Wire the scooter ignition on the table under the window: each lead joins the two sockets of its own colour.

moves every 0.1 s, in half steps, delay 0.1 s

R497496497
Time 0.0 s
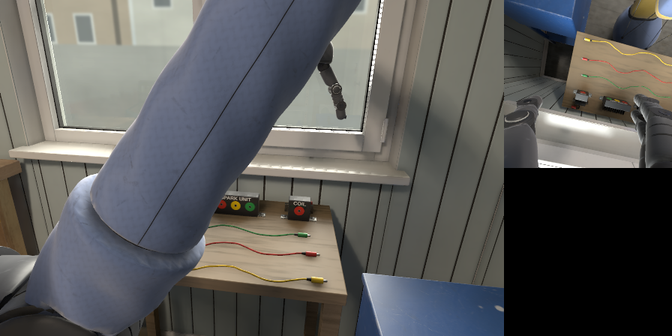C519 R533528442500600500400500496152t500408677i515590678m485590678e529450331

hold
hold
R499498498
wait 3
R497496497
hold
Rt500501500i500499500m500499500
Rt500509500i500491500m500491500
R498494496t500512500i500488500m500488500
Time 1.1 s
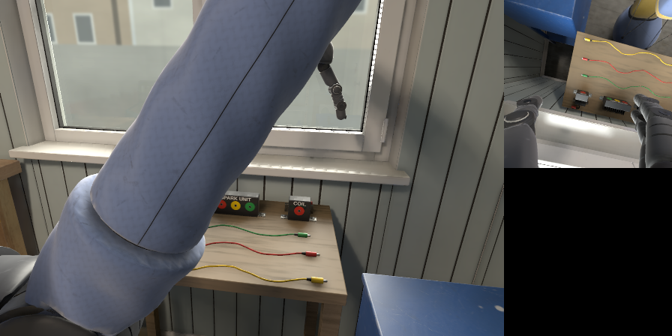C519 R533529443500600500400500496152t500409677i515589678m485589678e529450331

Rt500511499i500489499m500489499
Rt500508499i500490499m500490499
R497496499t500507500i500489500m500489500
Rt500506500i500488500m500488500
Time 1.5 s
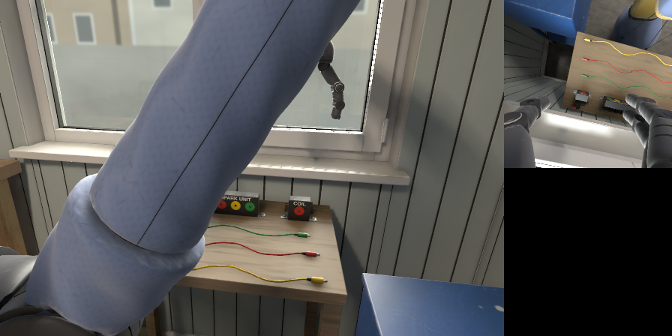C519 R533528442500600500400500496128t500423676i515573678m485573678e529450330

Rt500506500i500488500m500488500
Rt500507500i500488500m500488500
Rt500508500i500488500m500488500
R496494495502500499500t500508500i500488500m500488500
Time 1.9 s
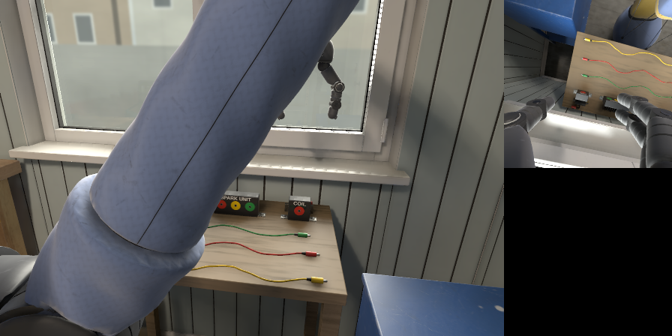C519 R533528443500600500400500496105t500431677i515559678m485559678e529450331

Rt500509500i500488498m500488498
Rt500509500i500488492m500488492
Rt500510500i500488487m500488487
Rt500510500i500488485m500488485
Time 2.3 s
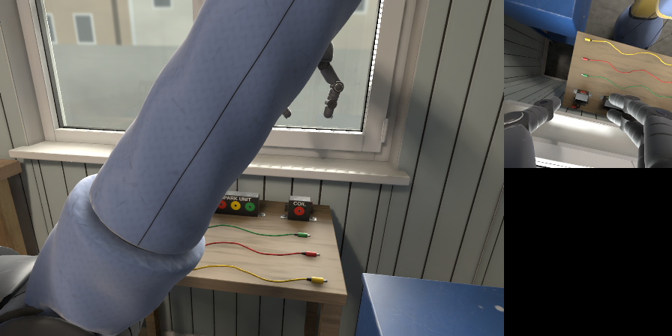C519 R533528442501600500400501496078t500442677i515543673m485543673e529450330

Rt500510498i500489490m500489490
Rt500512490i500490495m500490495
Rt500512485i500491498m500491498
R497494497t500512485
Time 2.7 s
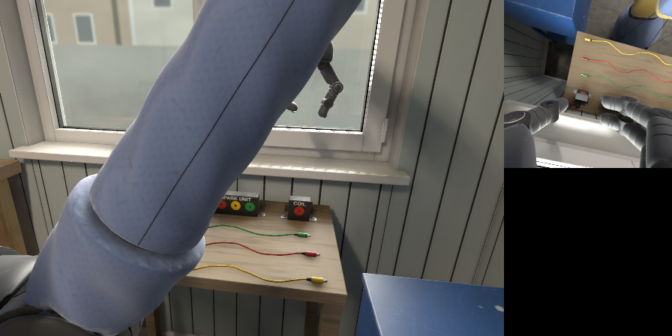C519 R533528442501600500400501496049t500457671i515529661m485529661e529450330

R497486497t500510491i500495500m500495500e504492505
R497472497t500508496i500496500m500496500e506478504
R497458497t500506499e506464504
R498448496t500505500e500458504
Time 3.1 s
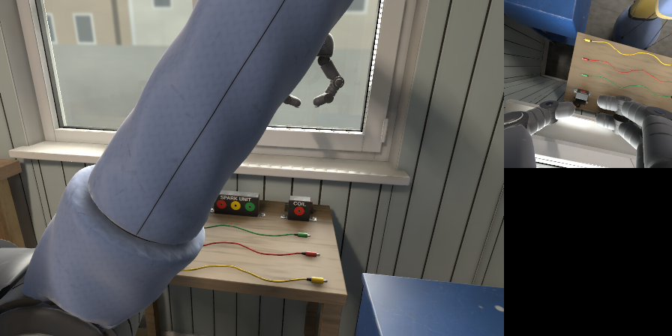C519 R532525442501600500400501496032t500469659i515523660m485523660e529448330

R499444498t500507500e496456506
R497450499t500504499i500499499m500499499e500460506
R497454499t500505497i500496498m500496498e502462506
R499458498t500507496i500493497m500493497e506464504
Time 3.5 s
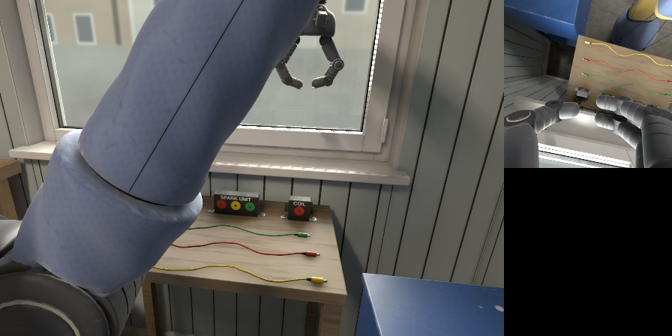C519 R532513442501600500400501496023t500476658i515521660m485521660e528438330

R498458496t500500501i500500501m500500501e504462505
R497458497i500503502m500503502e506464504
R497458497t500497503e506464504
R497456497e504462505
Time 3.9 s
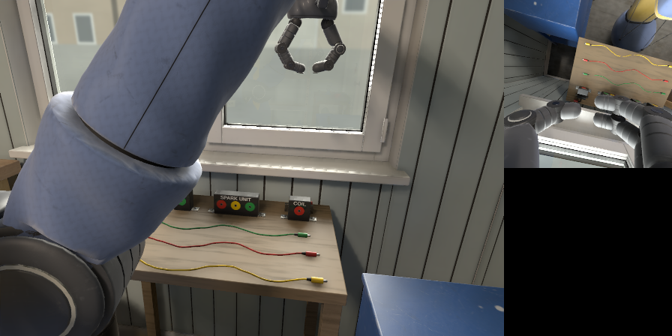C519 R533506442501600500400501496019t500478658i515519659m485519659e528429330

R497458497e506462504
R497466499e512466504
R499482498e515480505
R498492496
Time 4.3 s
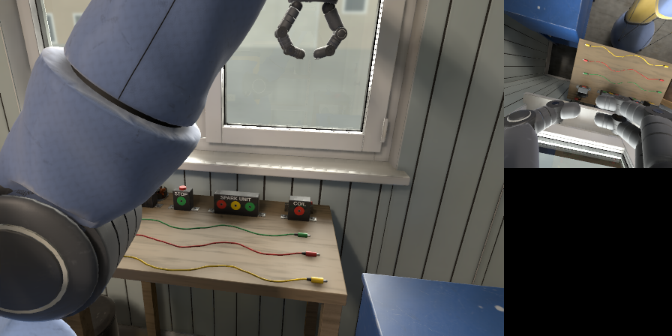C519 R532498442501600500400501496022t500477659i515521660m485521660e528421330

hold
hold
hold
hold
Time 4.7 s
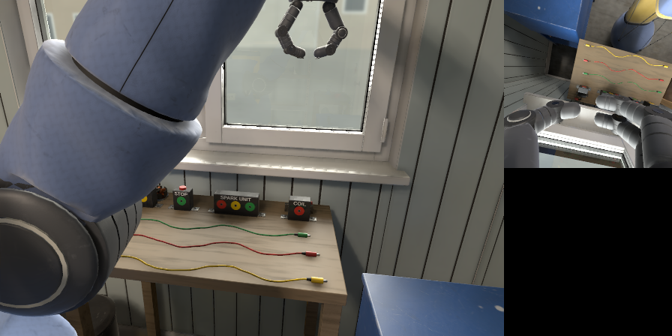C519 R532497442501600500400501496022t500477659i515521660m485521660e529420330

B498504502
B493514505
B486526510
B479538515
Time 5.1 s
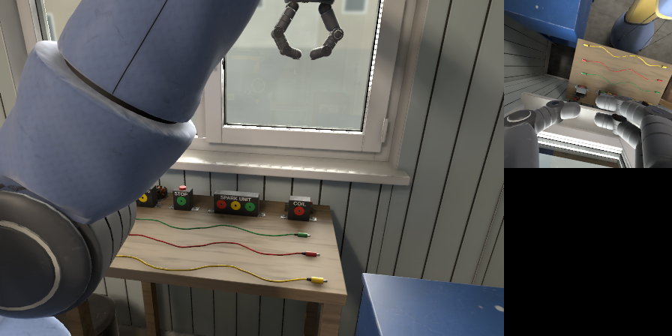C519 R528498442500600500400500495022t500477659i515521660m485521660e526420329

B474547519
B471552521
B471552521
B474548519
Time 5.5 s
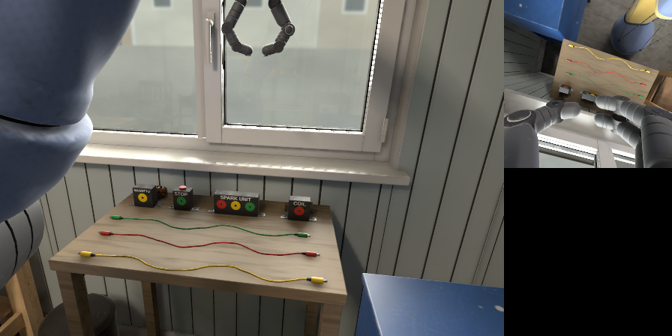C519 R498497436501600500401501489022t500477659i515521660m485521660e506419324

B478541516
B483530512
B490518507
hold
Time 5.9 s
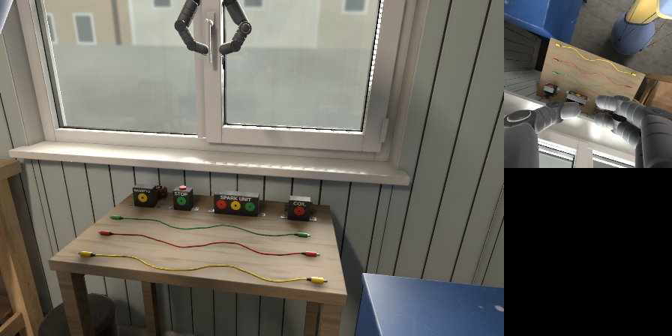C519 R478497431501600500401501485022t500477659i515521660m485521660e488420320

hold
hold
hold
hold
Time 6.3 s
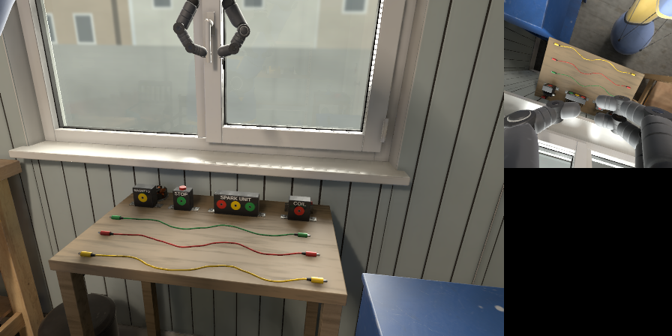C519 R478498432500600500401500485022t500477659i515521660m485521660e486420319

R502508490500508500500e507504495
R516528487500516500500e513508490
R527542482500522500500e525514483
R529550477500528500500e527514476
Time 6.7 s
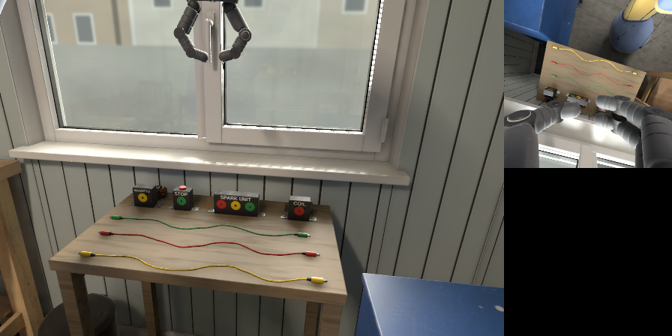C519 R480501430501600500400501492022t500477659i515521660m485521660e487420317

R532558472500534500500e542524476
R533562469500536500500e559540480
R535564470500538500500e567548483
R538566471500538500500e562548483
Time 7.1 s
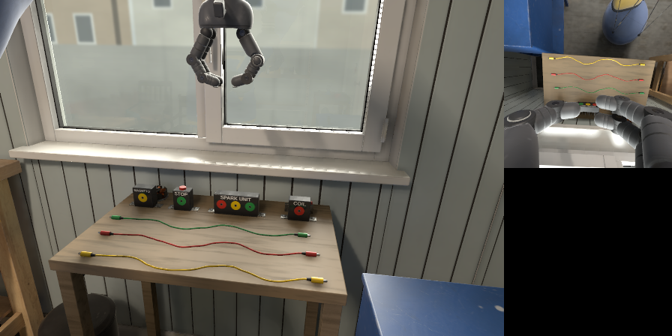C519 R487515424500600500402500517022t500477659i515521660m485521660e495425312

R536564472500538500500e538530478
R535564470500536500500e529524477
R534562468502536499500e541534479
R537564469500536500500e553548482
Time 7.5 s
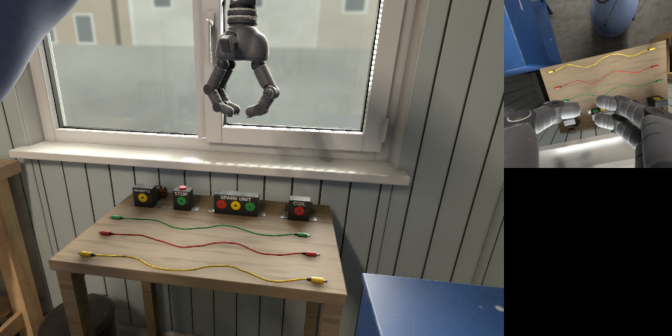C519 R496529419500600500410500544022t500477659i515521660m485521660e504432307

R538566471500538500500
R537564474499536498500e533534486
R536564472499536498500e516516482
R534560468499538498500e523524482
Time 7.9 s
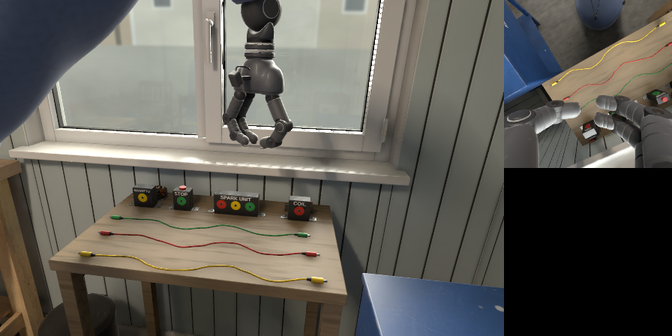C519 R505544413500600500426500567022t500477659i515521660m485521660e514441303

R534562468502536499500e538542482
R538566471502536499500
R538566471500538500500
R536562472500538500500
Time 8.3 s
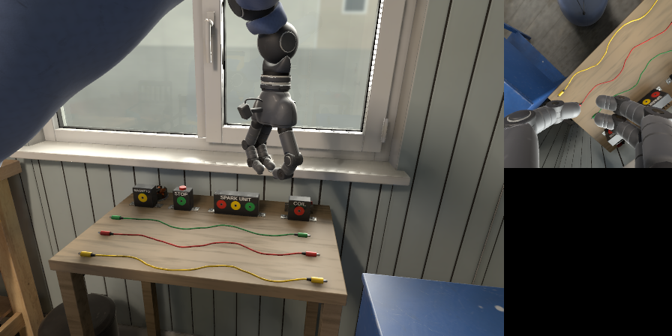C519 R512557408500600500444500583022t500477659i515521660m485521660e520448298

R536562472499536498500
R535564470499536498500
R534564473499536498500
R534566473500536500500
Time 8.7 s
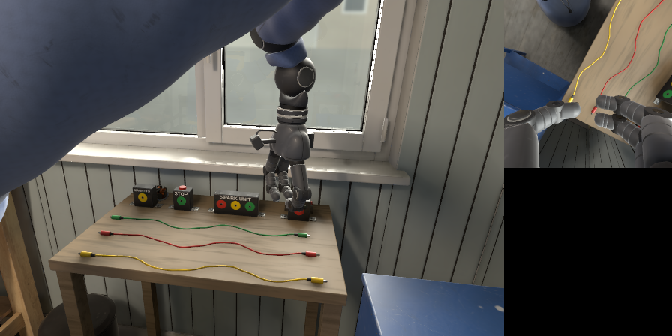C519 R522573401500600500473500596022t500477659i515521660m485521660e528458295

R532566474500536500500
R530568474499538498500
R526568478501536497500
R523566482501532497500
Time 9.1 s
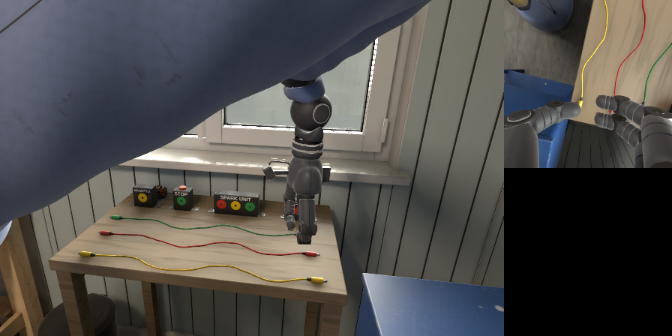C519 R528586397499600500497500600022t500477659i515521660m485521660e533467292

R517560484499522498500
R512550488500510500500
R509542490
R507532491
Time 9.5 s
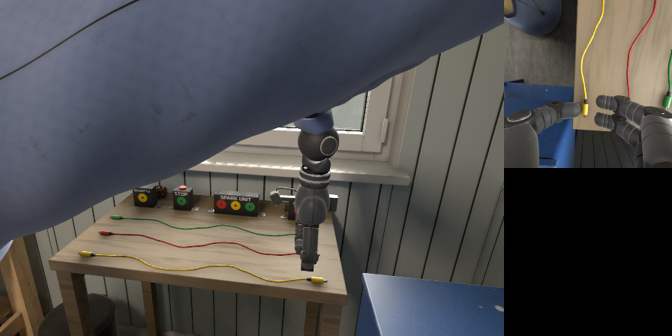C519 R533601394499600500514500599022t500477659i515521660m485521660e537474292

R504516494
hold
hold
hold
hold
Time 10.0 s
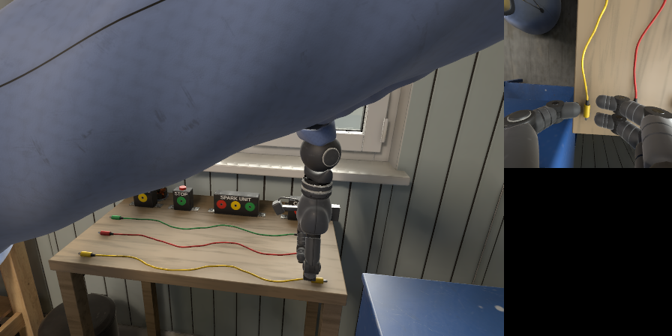C519 R534605393500600500514500599022t500477659i515521660m485521660e538475292

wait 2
R503506497
R507518495499500498500
R507526495
R503526497
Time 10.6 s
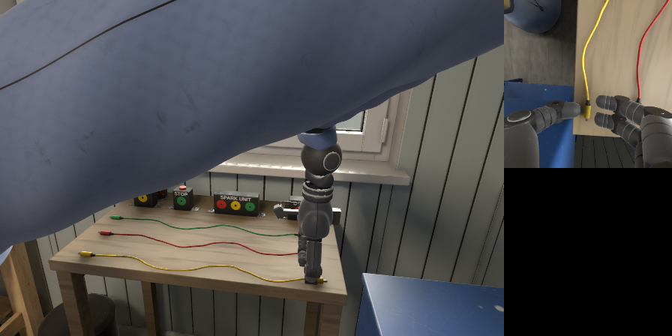C519 R535608392500600500514500599022t500477659i515521660m485521660e538476293

R501524497
R499520498
R497518499
R497514499
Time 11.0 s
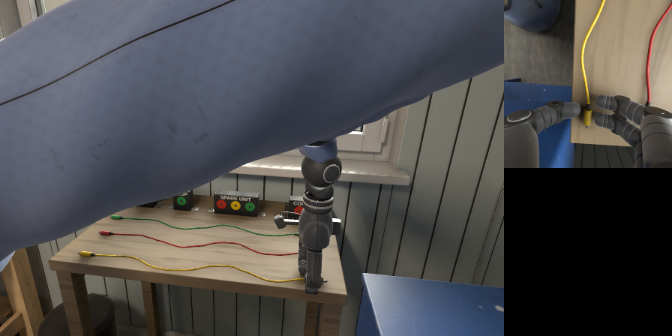C519 R535613392500600500514500599022t500477659i515521660m485521660e540479294

R498508496
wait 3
Ri500501501m500501501
hold
hold
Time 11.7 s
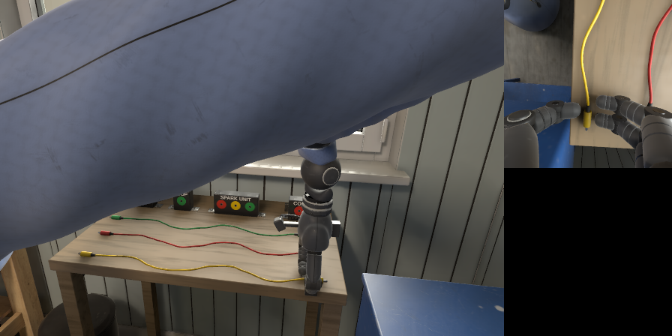C519 R535614392501600500514500599022t500477658i515521659m485521659e540479295

Ri500501502m500501502
Rt500504501i500497501m500497501
Ri500496501m500496501
Rt500504501
Rt500503501i500496501m500496501
Ri500496501m500496501
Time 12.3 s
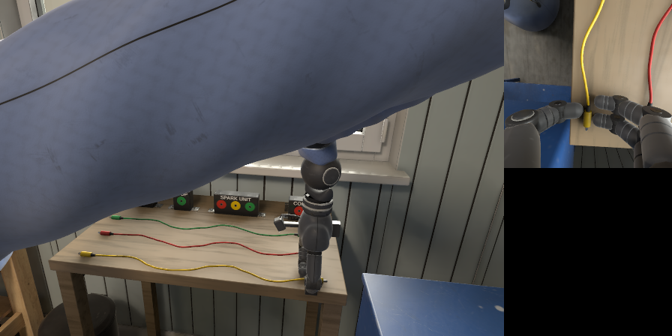C519 R536614392501600500514500599014t500481658i515518659m485518659e540479294

Rt500503501i500496501m500496501
Ri500496501m500496501
Rt500503501i500496501m500496501
Rt500498500i500495500m500500501
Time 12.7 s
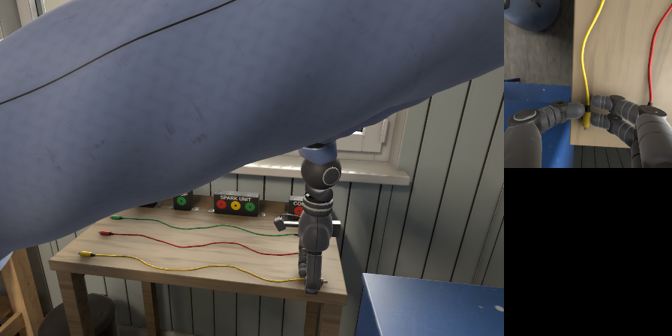C519 R536614392501600500514500599008t500484658i515514660m485514660e540479294

Ri500495500m500501500
Ri500495500
hold
Ri500496501
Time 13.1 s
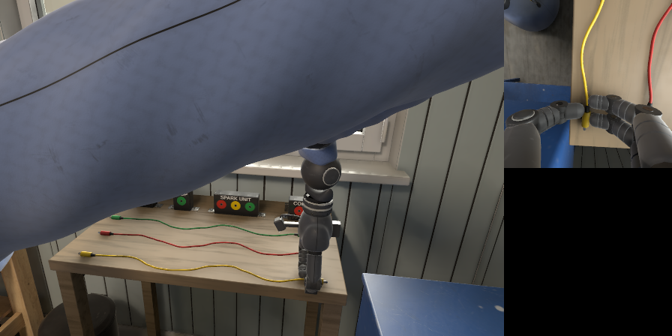C519 R536614392500600500514500599005t500483657i515509659m485513659e540479295

hold
Ri500496501
hold
Ri500496501
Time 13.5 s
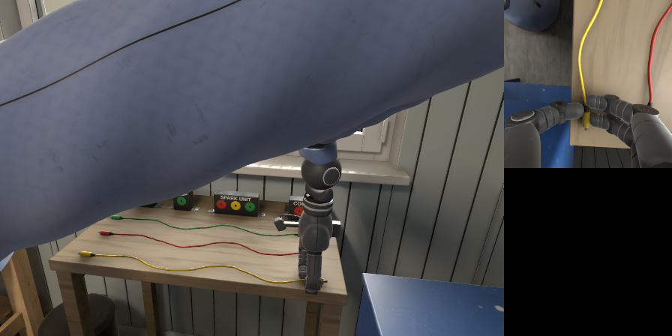C519 R536614392500600500514500599005t500482657i515506659m485513659e540479295

Rt500502500i500500501m500500501
Rt500505499i500498499m500497500
Rt500508498i500497498m500495499
Ri500496498
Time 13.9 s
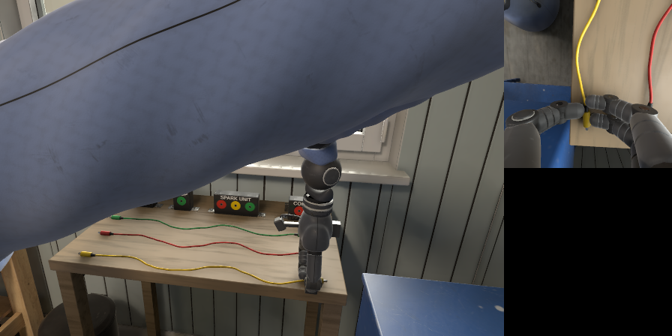C519 R536614392500600500514500599004t500483657i515505659m485513659e540479295

hold
hold
R497496497t500511494i500491495m500490496
R497486499t500518489i500485491m500484492
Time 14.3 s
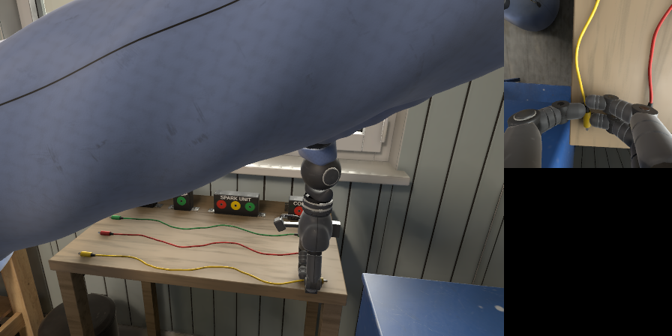C519 R536614392501600500514500599002t500485657i515505659m485513659e540479295

R497472499t500521487i500483490m500482490
R496458500t500517489i500487492m500484491
R494442500500492500500t500514492i500489494m500486494e487474495
R493430505500482500500e482466494
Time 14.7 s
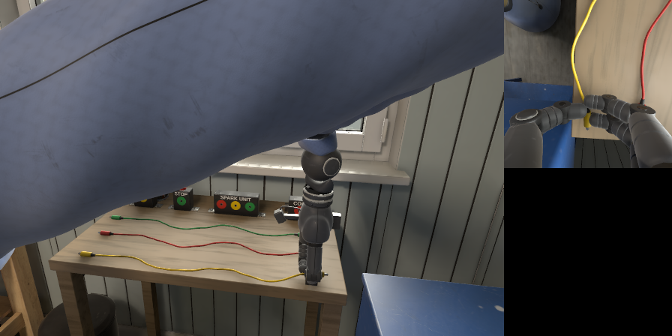C519 R535608392501600500513500599000t500487657i515503658m485513659e539477293

R492422506500472500500t500515491m500486493
R490420508500466500500i500488493m500485493
R485422515500464500500t500517490i500487492m500484492
R478422524500462500500t500519488i500485491m500482491
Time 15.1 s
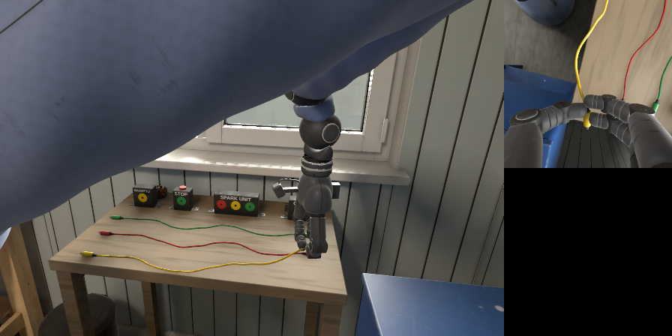C519 R533592394501600500492500600000t500487658i515503659m485512660e534469291

R468432533501462502500t500521486i500484489m500480489
R462442540501464502500t500522484i500482488m500479488
R456456546498464501500e488478550
R451466555500462500500e489480561
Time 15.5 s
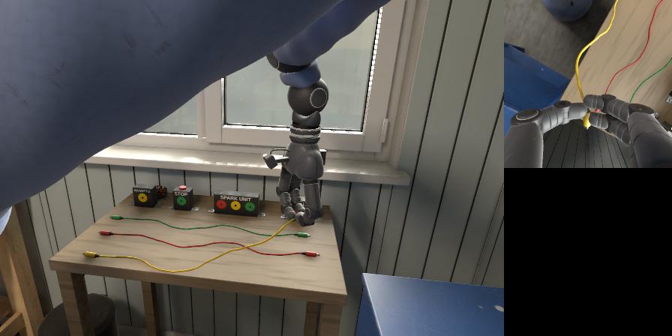C519 R528580401500600500468500595000t500487658i515502660m485512661e531462295

R446478557500462500500t500520487i500485490m500482490
R446488557500464500500t500518488i500487491m500484491
R446496557501464502500
R445500560503462501500t500517489i500488491
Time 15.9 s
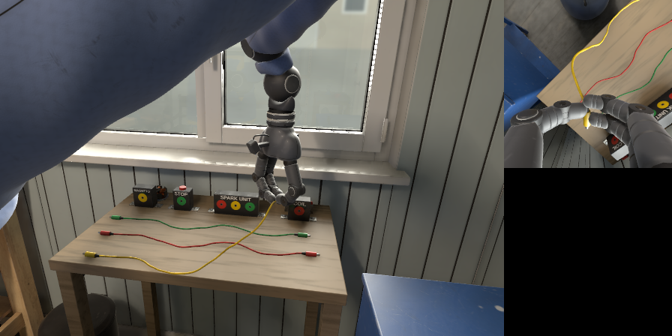C519 R515575415501600499440501580000t500487659i515502660m485512661e527458309

R447500559503462501500t500519487i500486490m500483490
R446500557501464502500t500518488i500487491m500484491e478490568
R446504557501464502500t500520486i500485489m500482489
R447508559502462499500t500518488i500487491m500484491
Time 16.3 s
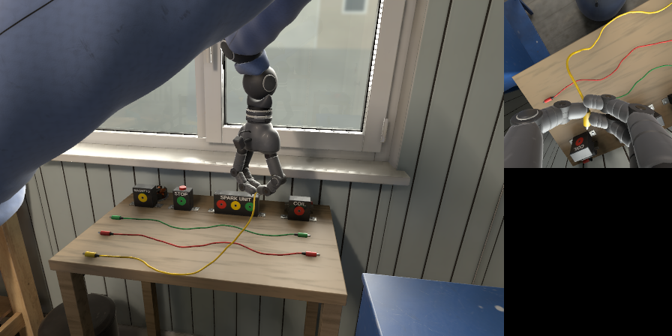C519 R503576428500600499420501560000t500487659i515502660m485512661e523455323

R452516557503462501500t500520487i500485490m500482490
R455528553503464501500t500522485i500483488m500480488
R462544548503464501500t500523483i500483487m500479487
R468552544503464501500
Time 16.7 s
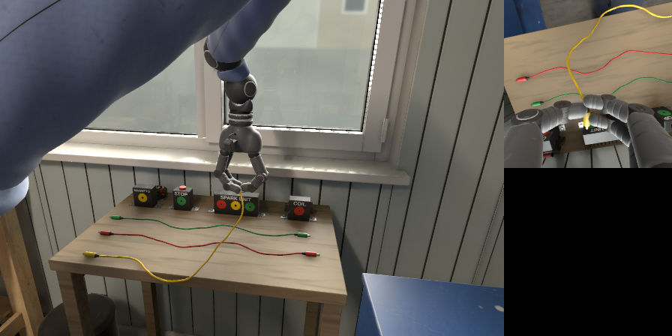C519 R493582441501600499407501535000t500487659i515502660m485512661e517454339

R477560533503468501500
R484564524502474499500
R492558516502484499500
R496552510
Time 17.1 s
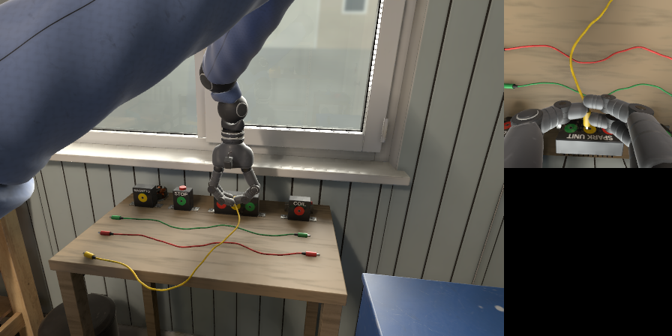C519 R488596448501600499401501514000t500487659i515502660m485512661e514457352

R498542505
R501532502t500521485i500484488m500480488
R500514500t500518487i500486490m500483490e505512511
R497502499t500517489i500488491m500484491e502506506
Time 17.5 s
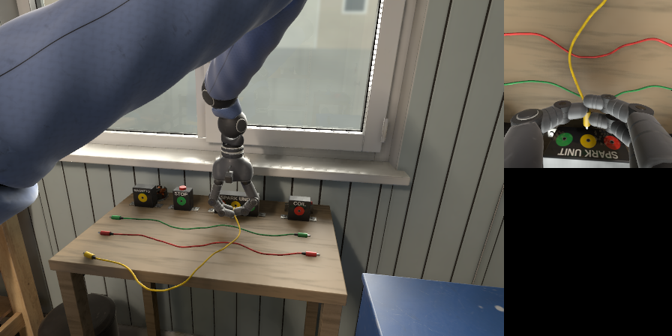C519 R488605450501600499401501513000t500487659i515502660m485512661e515462357

Re502504504
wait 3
R499496498
hold
hold
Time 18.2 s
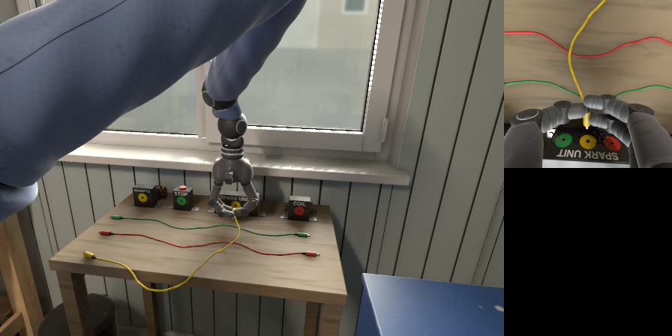C519 R488605450501600500401501513000t500487659i515502660m485512661e515462357

R498496510504504500500
R495496519506506500500
R495496524508508499500
R495496524508508499500
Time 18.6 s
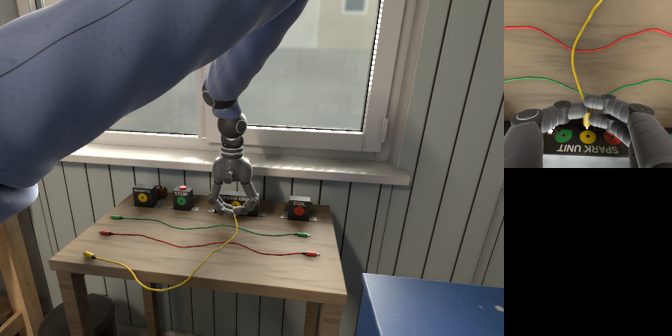C519 R488605453501600503401500516000t500487659i515502660m485512661e515463358

R499498518506504500500
R499500513
R499502509
R500504504
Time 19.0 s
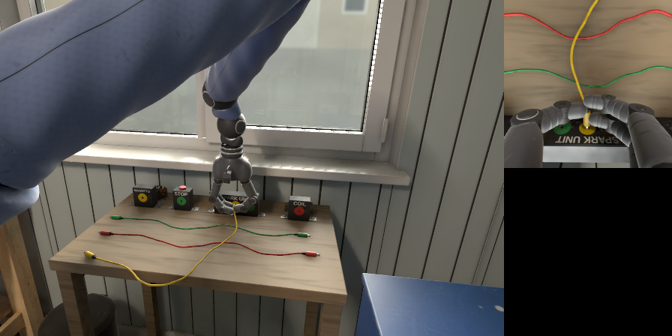C519 R488605457501600506402500519000t500487659i515502660m485512661e515464359

R499504503
R499502503
R500498504
R500496504
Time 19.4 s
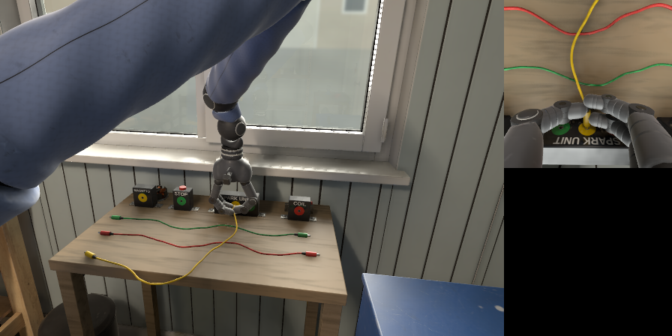C519 R488607458501600506402500519000t500487659i515502660m485512661e515465360

R500496506t500519487i500485490m500482490
R501496508t500521485i500484488m500481488
R500496511t500523484i500482487m500479487
R500494511
